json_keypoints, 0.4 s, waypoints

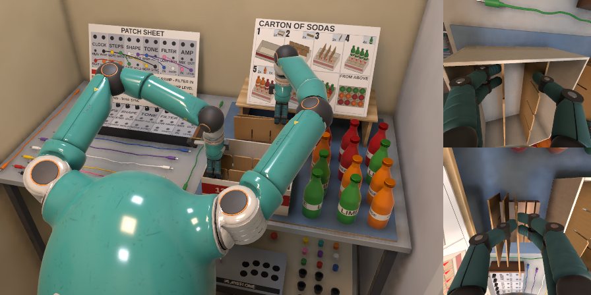R 646 -254 151, 0 0 -100, -100 -8 0, 0, tips 0 -8 145, 12 7 146, -12 7 146. L 423 -93 105, 30 1 -95, 95 2 30, 50, tips 0 34 146, 12 -33 147, -12 -33 147. Base. Camera -503 -353 955, 75 20 -63, 25 -97 -2
{"right": {"points": [646.2, -254.5, 271.2, 656.0, -253.5, 151.2, 636.1, -255.0, 151.2], "thumb": [0.0, -7.5, 144.6], "index": [11.5, 6.7, 146.0], "middle": [-11.5, 6.7, 146.2]}, "left": {"points": [387.2, -93.7, 219.5, 456.2, -92.0, 115.3, 389.5, -93.4, 94.5], "thumb": [0.0, 34.3, 145.9], "index": [11.5, -32.8, 146.6], "middle": [-11.5, -32.8, 146.6]}, "base": [0.0, 0.0, 0.000]}

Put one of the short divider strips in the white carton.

{"right": {"points": [616.0, -242.8, 359.7, 625.2, -241.0, 239.7, 608.2, -251.5, 239.9], "thumb": [0.0, 11.8, 133.7], "index": [11.5, -7.3, 139.2], "middle": [-11.5, -7.5, 139.1]}, "left": {"points": [387.4, -93.7, 219.4, 456.4, -92.0, 115.2, 389.6, -93.3, 94.4], "thumb": [0.0, 35.1, 146.1], "index": [11.5, -33.4, 147.0], "middle": [-11.5, -33.4, 147.0]}, "base": [-0.1, 0.0, 0.000]}
